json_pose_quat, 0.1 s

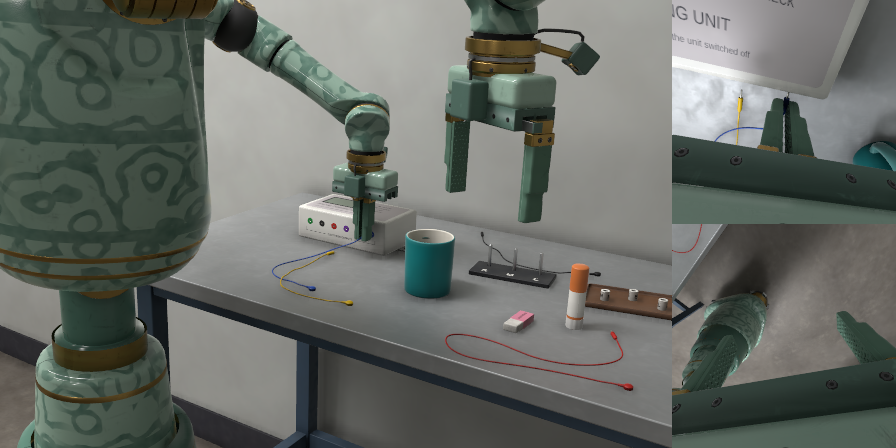R 311 -433 1092, 0 0 -100, 0 -100 0, 110. L 508 182 847, -1 0 -100, 49 -87 0, 5. Base. Camera -183 -1068 1296, 43 85 -29, 89 -45 2
{"right": {"position": [0.311, -0.433, 1.092], "rotation": [0.000, -1.000, 0.000, 0.000], "gripper": 0.110}, "left": {"position": [0.508, 0.182, 0.847], "rotation": [0.002, -0.968, -0.251, 0.003], "gripper": 0.005}, "base": [0.000, 0.000, 0.000]}

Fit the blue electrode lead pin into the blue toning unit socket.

{"left": {"position": [0.512, 0.183, 0.847], "gripper": 0.000}}
